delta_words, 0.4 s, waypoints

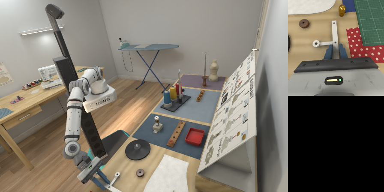R -283 677 429, 61 71 -35, -50 0 -87, 21. Base. Camera 1493, -7 48 87, 99 15 0

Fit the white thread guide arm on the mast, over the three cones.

R right 1 up 5 away 1 close 21
